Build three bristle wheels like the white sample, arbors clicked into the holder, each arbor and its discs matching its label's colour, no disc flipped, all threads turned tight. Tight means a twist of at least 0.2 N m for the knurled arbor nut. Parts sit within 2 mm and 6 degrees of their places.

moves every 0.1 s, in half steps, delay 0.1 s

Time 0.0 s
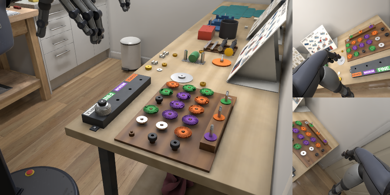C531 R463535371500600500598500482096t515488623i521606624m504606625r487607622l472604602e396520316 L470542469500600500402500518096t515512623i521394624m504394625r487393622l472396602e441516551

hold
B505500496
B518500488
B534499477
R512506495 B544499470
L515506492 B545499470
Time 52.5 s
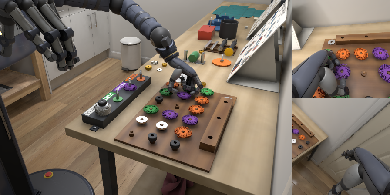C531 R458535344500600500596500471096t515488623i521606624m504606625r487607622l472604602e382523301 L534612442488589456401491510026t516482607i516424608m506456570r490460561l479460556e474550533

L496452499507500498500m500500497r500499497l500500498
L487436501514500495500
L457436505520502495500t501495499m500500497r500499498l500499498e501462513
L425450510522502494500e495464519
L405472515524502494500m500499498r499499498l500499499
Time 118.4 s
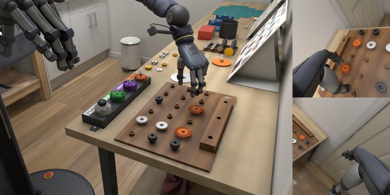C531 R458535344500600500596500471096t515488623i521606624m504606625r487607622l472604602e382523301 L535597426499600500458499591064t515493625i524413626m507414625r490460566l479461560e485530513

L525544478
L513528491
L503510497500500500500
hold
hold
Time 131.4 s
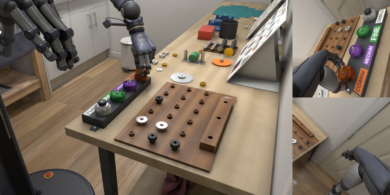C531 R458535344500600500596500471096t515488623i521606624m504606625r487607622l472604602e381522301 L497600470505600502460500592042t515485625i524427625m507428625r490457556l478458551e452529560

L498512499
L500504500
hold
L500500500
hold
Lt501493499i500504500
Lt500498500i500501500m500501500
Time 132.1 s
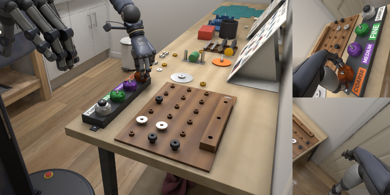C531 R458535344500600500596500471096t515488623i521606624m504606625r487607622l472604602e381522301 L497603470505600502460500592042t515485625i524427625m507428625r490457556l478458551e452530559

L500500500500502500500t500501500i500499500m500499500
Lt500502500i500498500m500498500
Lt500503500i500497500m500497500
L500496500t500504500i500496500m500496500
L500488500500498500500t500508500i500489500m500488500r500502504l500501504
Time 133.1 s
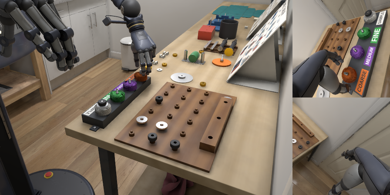C531 R458535344500600500596500471096t515488623i521606624m504606625r487607622l472604602e381522301 L497596470505600502460500592064t515493625i524414626m507414626r490459562l478460556e451529560

Lr500500502
Lr500500502l501500501
Ll501500501
Lr500501501
Lt500502500i499497500m499505498
Lt500508500i496490500m498519490
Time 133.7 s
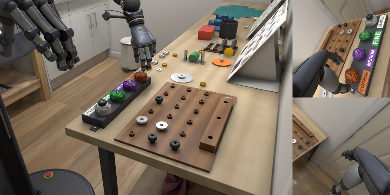C531 R458535344500600500596500471096t515488623i521606624m504606625r487607622l472604602e381522301 L497593470505600502460500592064t515493625i524414626m507414625r490460566l479460559e450528560

Lt500515499i493485499m499538470l500500501
Lt500516498i493485498m500535456
Lt500512498m502519463l500501501
hold
Lm500501493
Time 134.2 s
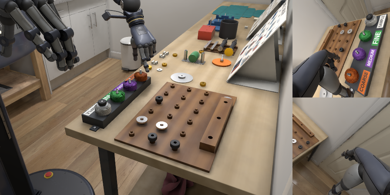C531 R458535344500600500596500471096t515488623i521606624m504606625r487607622l472604602e381522301 L497593470505600502460500592071t515511623i516395624m506456578r490460566l479461560e450528560

hold
hold
hold
L521502491498494499500t500489502i499504502
L547504482498484499500t500484501i499511501
L574506471499476502500t500484497i500512501e553490459
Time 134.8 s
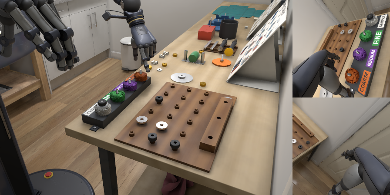C531 R458535344500600500596500471096t515488623i521606624m504606625r487607622l472604602e382522301 L498593469505600502459500591069t515510623i515396624m506457574r490460566l479461560e452528560

L593506463499470502500t500488492i500513494e567488444
L604506460500468500500t501488484i500513487e569492436
L604506460498466499500t501491486i501513483e564498435
L602506460498466499500t500495492i501509489e561502430
L602508460498466499500t500496496i501503495e559504423
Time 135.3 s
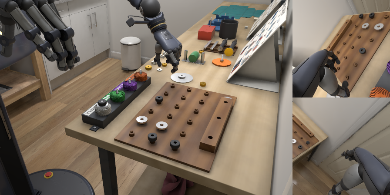C531 R458535344500600500596500471096t515488623i521606624m504606625r487607622l472604602e382522301 L522594459502600502436500577033t516486610i515420612m506457574r490460566l479461560e468526545

L605508458498466499500t500498499i500499500e553504421
L605508458498464499500t500494499i500504499m500500497r500499498l500499498e548506418
L605506458498464499500t500499500i500501500m501500500r500499500l501500500
L602508460500466500500m500500501
L600512461500466500500t500502500r500500501l500500501
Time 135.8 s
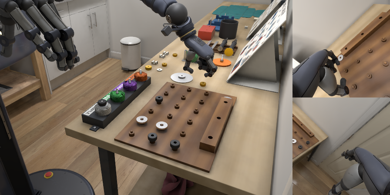C531 R458535344500600500596500471096t515488623i521606624m504606625r487607622l472604602e382523301 L550597448501600501415500553024t516480607i516425607m506457573r490460565l479461559e482528523

L596520462498468499500
L574540471499470498500
L548560482501472498500
L524564494500478500500e502534440
L508552500500484500500
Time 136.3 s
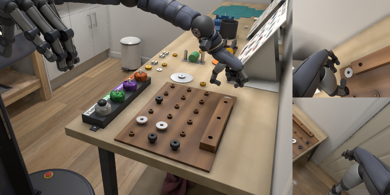C531 R458535344500600500596500471096t515488623i521606624m504606625r487607622l472604602e382523301 L571605439500600500404500527026t516482607i516424608m506457574r490460566l478461560e487537496

L501530502501490498500
hold
hold
hold
L498510499
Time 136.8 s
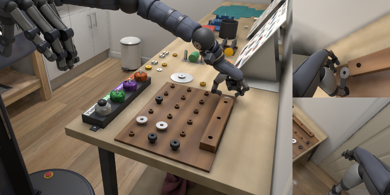C531 R458535344500600500596500471096t515488623i521606624m504606625r487607622l472604602e382523301 L572612439500600500402500520026t516482607i516424608m506457574r490460566l478461560e487540492

L499518498
L499522498
L500516500
L499512502
L500508500
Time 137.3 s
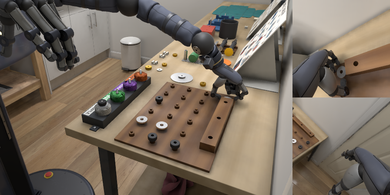C531 R458535344500600500596500471096t515488623i521606624m504606625r487607622l472604602e382523301 L572616439500600500402500520026t516482607i516424608m506457574r490460566l478461560e487543490

hold
hold
hold
Lt501495500i501505500
hold
hold
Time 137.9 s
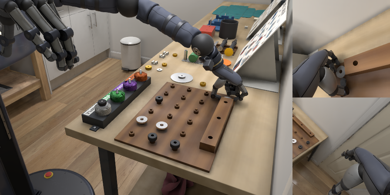C531 R458535344500600500596500471096t515488623i521606624m504606625r487607622l472604602e382523301 L572616439500600500402500520023t516480607i517426607m506457574r490460566l478461560e487543490

Li500505501
hold
Lt500502500i501505500
L498504501t500504500i501505500
Li501505500
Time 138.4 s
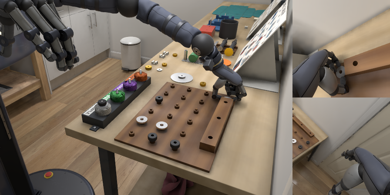C531 R458535344500600500596500471096t515488623i521606624m504606625r487607622l472604602e382523301 L572616439500600500402500520019t517478607i517432608m506457574r490460566l478461560e487543490

Li500505500
Li500505500
Li500505500
Li501505500
Lt500498500i500501500
Lt500495499i501502499m500500498r500500498l501500498
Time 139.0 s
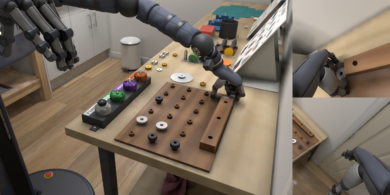C531 R458535344500600500596500471096t515488623i521606624m504606625r487607622l472604602e382523301 L572617439500600500402500520019t517481607i518438608m506457574r490460566l478461560e487543490

Lt500494499i501503498m500500497r500500497
Lt500496499m500500497r500500497l501500497
Li500505498m500500497r500500497
Lm500500497r500500497l501500497
Lm500500497r500500497
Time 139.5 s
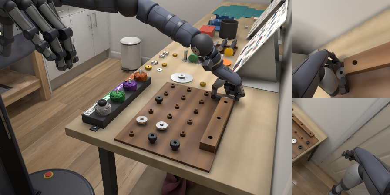C531 R458534344500600500596500471096t515488623i521606624m504606625r487607622l472604602e382523301 L572616439500600500402500520017t517478607i518436608m506457571r490460563l479461557e487543490

L502506501
Lm501500497r500500497l500500498
hold
Lm500500497l500500498
L502504501m500499497r499499498l500499498
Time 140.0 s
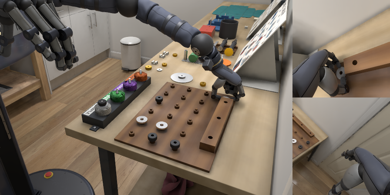C531 R458534344500600500596500471096t515488623i521606624m504606625r487607622l472604602e382523301 L572616439500600500402500520017t517478607i518436608m507457566r491460558l479461553e487543490

L502502501
L502496501
L502488501m500499499r500498499l500499499
L502480501
L500474500
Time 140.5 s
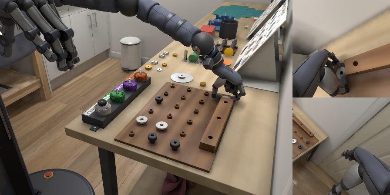C531 R458535344500600500596500471096t515488623i521606624m504606625r487607622l472604602e382523301 L572615439500600500402500520017t517478607i518436608m507455563r490458556l478459551e487542491

L500468500
L500468500
L499472502
L500480500
hold
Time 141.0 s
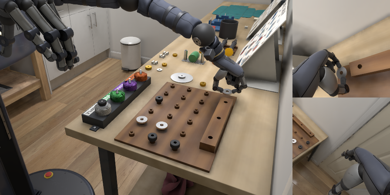C531 R458535344500600500596500471096t515488623i521606624m504606625r487607622l472604602e382523301 L572608439500600500402500520017t517478607i518436608m507455563r490458556l478459551e487538493

hold
hold
L498478501t498498498l500499500
L490456506e502468523
L465444515e499450556
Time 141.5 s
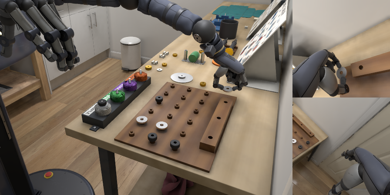C531 R458535344500600500596500471096t515488623i521606624m504606625r487607622l472604602e382523301 L572604439500600500402500520017t517478607i517436608m507455563r490458556l478458551e488537494

L435450526e489448586
L413468536e481458599
L403488542e476472595
L399502543499500502500e472480588
L400502541
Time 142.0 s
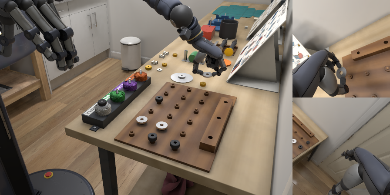C531 R458535344500600500596500471096t515488623i521606624m504606625r487607622l472604602e382522301 L552595447501600500402501520017t516478607i517436608m507455562r490457556l478458551e485526514

L400500541
L397502542
L398502540e461494568
L400500541
L400500541
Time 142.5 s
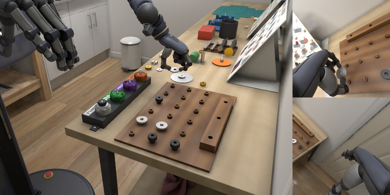C531 R458535344500600500596500471096t515488623i521606624m504606625r487607622l472604602e382523301 L525596458501600500402501520017t516478607i517436608m507455562r490457556l478458551e475524535

L400502541
L400502541
L406502538e453506549
L430510528e466506534
L458518515e483506518
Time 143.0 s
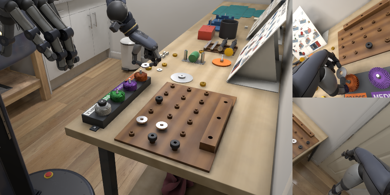C531 R458534344500600500596500471096t515488623i521606624m504606625r487607622l472604602e382523301 L500596469501600500402501520017t516478607i517436608m507455562r490457556l478458551e463526550

L481516507
hold
hold
hold
L502502499493500504500
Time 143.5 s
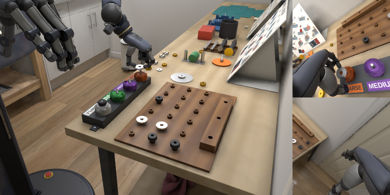C531 R458535344500600500596500471096t515488623i521606624m504606625r487607622l472604602e382522301 L496598470500600500402500520017t516478607i517436608m507455562r490457556l478458551e460527553

L507504498486500506500
L504504499t500499499
L502506501496500501500
L501512498
L500516500
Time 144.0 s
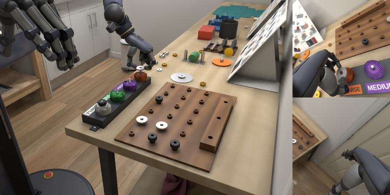C531 R458535344500600500596500471096t515488623i521606624m504606625r487607622l472604602e382522301 L497600470497600493402499520018t517478607i518436608m507455562r490457556l478458551e458528555

L500520500
L500522500
L500516500
L500508500
hold
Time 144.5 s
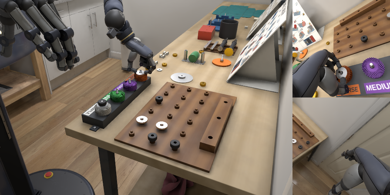C531 R458535344500600500596500471096t515488623i521606624m504606625r487607622l472604602e382522301 L497604470497600493402499520018t517478607i518436608m507455562r490457556l478458551e459530554

hold
hold
Li501503499
Lt500500501i500501500
L498500499500502500500t500502500i500498500
Lt499503500i499497500
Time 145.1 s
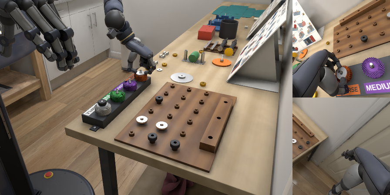C531 R458535344500600500596500471096t515488623i521606624m504606625r487607622l472604602e382522301 L497604470497600493402499520018t517478607i518436608m507455562r490457556l478458551e459530554

L500496500t499505500i499496500
L499490502500498500500t499506502i499489500m500501503r500501502l500501501
L500486500t500502500i499491499m500501506r500503503l501503503
L501484496500500500500t500499499r500502506l500501503
L500478477501510498500m500500506r500501504l500500504
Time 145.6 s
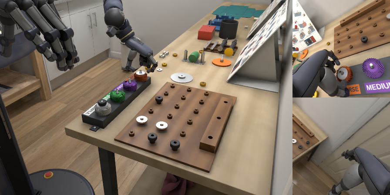C531 R458535344500600500596500471096t515488623i521606624m504606625r487607622l472604602e382522301 L497602470497600493402499520029t516484608i516425608m507456567r490460558l478460553e459529554

L501474452502522499500m500500506r500500503l501501505
L501482421502530499500r500500502l500500503e551484452
Re504504501 L503494399502536499500r500500502l500500502e567484429
L503498391503538497500r500500502l500500502e568484417
L504498389501538496500m500500501r500500502
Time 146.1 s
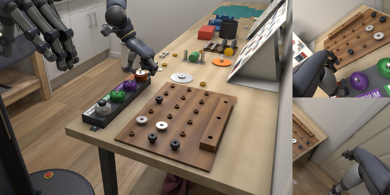C531 R458534344500600500596500471096t515488623i521606624m504606625r487607622l472604602e382523301 L497598451497600496410499543027t516483607i516424607m507456573r490460563l478460558e469526544

L501502392501538498500r500500502
L501500392501538498500
L503504393503538497500e541492410
L502514397503536497500e535494410
L500530411501532498500e525510416
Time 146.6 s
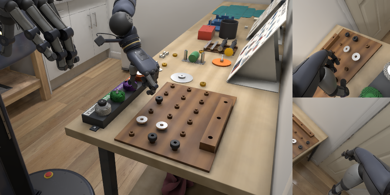C531 R458534344500600500596500471096t515488623i521606624m504606625r487607622l472604602e382523301 L498599422499600499430500572027t516483607i516424607m507456574r490460566l478460559e483524520

L499544429501530498500e518518434
L501548451501526498500
L503540468499520498500
L500528485
hold
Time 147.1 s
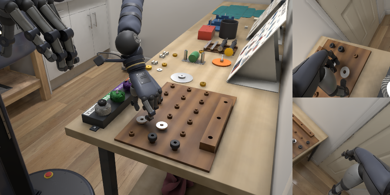C531 R458535344500600500596500471096t515488623i521606624m504606625r487607622l472604602e382522301 L498610407500600500449500586027t516483607i516424607m507456574r490460566l478460559e487528503

L500500500500500500500
hold
hold
L500508500t501496500i500504500
L500516500t501495500i500505500
L500518500i501505500
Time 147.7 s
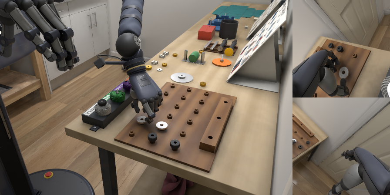C531 R458535344500600500596500471096t515488623i521606624m504606625r487607622l472604602e382522301 L498611407500600500449500586024t516481607i516426607m507456574r490460566l478460559e487529502

L500516500i501505501
L499512502t500498500i500505501
L500506500i500505500
L500502500t501497500i501506500
Lt500499499i500502499m500500499
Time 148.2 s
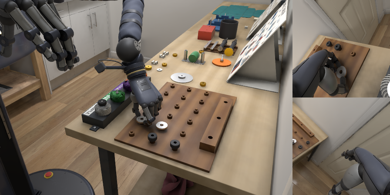C531 R458535344500600500596500471096t515488623i521606624m504606625r487607622l472604602e382522301 L498614407500600500449500586017t516477607i517433608m507456574r490460566l478460559e487532501

Lt500497499i500503498m500500497r500500498l501500498
Lr500500497
L500494500t501496499i501505498m500500497r500500497l501500497
L500486500m500500497r500500497
L500478500t500497499m500500497r500500497l500500498
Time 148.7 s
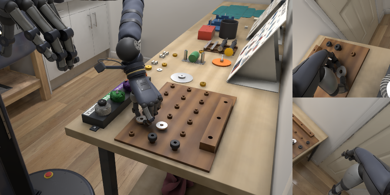C531 R458535344500600500596500471096t515488623i521606624m504606625r487607622l472604602e382522301 L498613407500600500449500586016t517475607i517434608m507456571r490460563l479460557e487532502

L499472502
L499454504m500500497r500499497l500500498e498460506
L497438510
L490436535m500500497l500499498
L484444564
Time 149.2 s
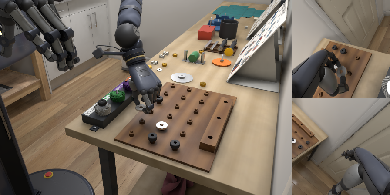C531 R458535344500600500596500471096t515488623i521606624m504606625r487607622l472604602e382523301 L497602409500600500449500586015t517475607i517434608m507456566r490459559l479460554e487524504

L480468588r499499499
L477490599
L474500603e458496600
L474500601e449494596
L473500598e441500594
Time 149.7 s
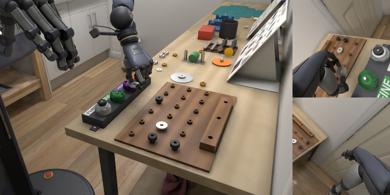C531 R458535344500600500596500471096t515488623i521606624m504606625r487607622l472604602e382523301 L492596433500600500449501586015t517475607i517434608m507456565r490459558l478459553e479519527

L474502593e438504589
L483508570e451506563
L490518543
L496516515
L499506502
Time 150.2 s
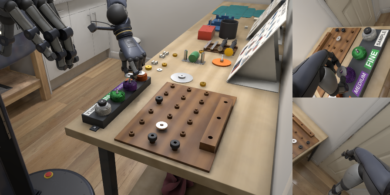C531 R458535345500600500596500471096t515488623i521606624m504606625r487607622l472604602e382523301 L487598452500600500449501586015t517475607i517434608m507456565r490459558l478459553e466521547

hold
hold
L502502501
L502508501
L502514501
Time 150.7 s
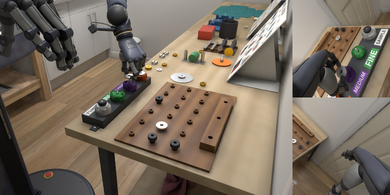C531 R458535344500600500596500471096t515488623i521606624m504606625r487607622l472604602e382523301 L487599452500600500449500586015t517475607i517434608m507456565r490459558l478459553e466521547

L500516500
L500518500
L498520499
L500516500
L500510500
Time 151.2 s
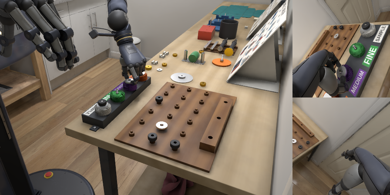C531 R458535344500600500596500471096t515488623i521606624m504606625r487607622l472604602e382523301 L487604452500600500449500586015t517475607i517434608m507456565r490459558l478459553e467524546

hold
hold
Lt499497497i500505499r500499499
hold
Lt500498498i501504499r500499500
